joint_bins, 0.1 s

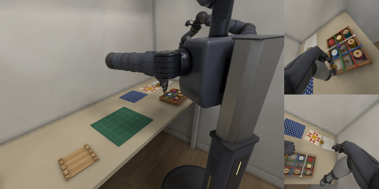R joints 112 50 -80 119 -96 88 -121, 478 -149 401, 0 0 -100, 98 19 0, 96, tips 15 -12 123, 21 106 124, 4 106 125, -13 107 122, -28 104 102. L joints 90 35 -112 116 52 -41 48, 465 24 102, 0 0 -100, -64 77 0, 3, tips 15 -35 124, 15 -61 125, 7 -45 63, -10 -43 56, -22 -42 51. Torso joints 713. Base. Camera -426 489 542, 87 -27 -42, -32 -95 -6

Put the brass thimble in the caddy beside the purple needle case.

128 127 128 128 128 128 128 255 128 128 128 128 128 128 128 128 128 128 128 128 128 128 128 122 122 129 125 121 126 134 1 128 128 128 128 128 128 128 128 128 128 128 128 128 128 128 128 128 128 128
